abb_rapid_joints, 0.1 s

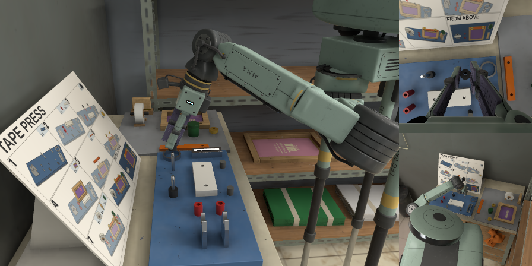R joints -61 98 64 122 85 90 -44, 687 -38 964, 38 -13 -92, -34 -94 0, 20. Torso joints 586. Base. Camera 864 661 1311, -31 -86 -42, -94 34 0
MoveAbsJ [-60.7,98.5,64.2,121.7,85.4,90.1,-43.8], vmax, fine, tool0;
g_MoveTo 19.5;
Set_torso [586.4];
Set_base [0.0,0.0,0.0];

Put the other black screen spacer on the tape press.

MoveAbsJ [-61.1,97.8,65.1,122.7,86.5,89.3,-44.1], vmax, fine, tool0;
g_MoveTo 9.1;
Set_base [-0.1,0.1,0.0];
